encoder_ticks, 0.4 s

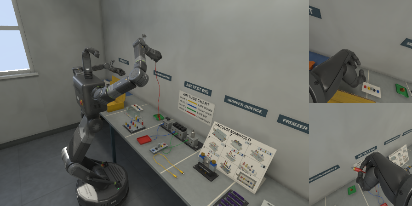R joints 138 48 -88 97 83 -88 109, 480 -208 663, 50 50 -71, 71 -71 0, 0, tips 17 35 106, 19 56 108, 7 45 62, -10 43 55, -22 42 51. L joints 95 88 -88 96 102 -37 51, 514 446 370, 39 -66 -64, -86 -50 -1, 7, tips 18 -31 107, 18 -63 108, 6 -43 74, -10 -41 66, -21 -39 60. Torso joints 368. Base. Camera -371 -1340 924, 55 73 -41, 81 -59 3
3620,2597,1052,3152,2997,1042,3284,0,17,35,106,19,56,108,7,45,62,-10,43,55,-22,42,51,3123,3051,1042,3137,3205,1629,2625,7,18,-31,107,18,-63,108,6,-43,74,-10,-41,66,-21,-39,60,368,0,0,2048

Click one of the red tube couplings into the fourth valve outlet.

3620,2597,1052,3153,2997,1042,3285,0,19,48,98,21,44,99,7,46,62,-10,43,55,-22,42,51,3124,3051,1042,3137,3205,1629,2625,8,18,-31,107,17,-63,108,6,-43,74,-10,-41,66,-21,-39,60,368,0,0,2048
